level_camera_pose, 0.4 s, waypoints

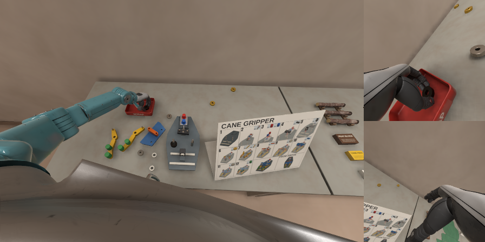R 450 129 205, 0 100 0, 26 0 97, 96, tips 15 -12 123, 21 106 124, 4 106 125. L -222 647 518, 0 100 0, -38 0 -92, 26, tips 15 -26 124, 24 -67 125, 7 -68 126. Base. Head 15 57. Camera 1427, 0 84 54, 100 0 0
R612532301500600500526500597096t500500500i500500500m500500500 L444662380500600500462500408026t500500500i500500500m500500500 B500500500 E500500

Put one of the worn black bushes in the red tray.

L444658380501600500462501408032t500503500i500496500m500496500 E499500
